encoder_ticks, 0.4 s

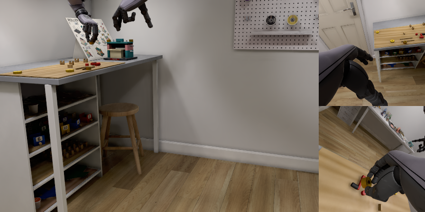R joints 13 27 68 54 -111 -144, 354 -419 941, 8 10 -99, -71 71 2, 16, tips 14 30 124, 22 65 126, 5 58 124, -12 43 56, -28 40 51. L joints -55 15 135 38 -46 -7, 160 200 1010, -12 -41 -90, -98 22 3, 96, tips 15 10 124, 26 -104 125, 5 -104 126, -11 -40 66, -27 -38 59. Torso joints 774. Base. Camera 243 1353 998, -14 -96 -24, -99 15 -1
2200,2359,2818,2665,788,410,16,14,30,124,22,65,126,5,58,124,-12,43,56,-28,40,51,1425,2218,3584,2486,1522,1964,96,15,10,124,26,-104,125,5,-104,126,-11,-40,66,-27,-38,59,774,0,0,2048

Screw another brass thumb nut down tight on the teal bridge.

2252,2427,2761,2687,769,467,1,16,43,120,21,55,123,5,54,123,-12,43,56,-27,40,51,1425,2218,3584,2484,1522,1964,96,15,11,123,26,-105,125,5,-103,126,-12,-40,65,-27,-38,59,774,0,0,2048
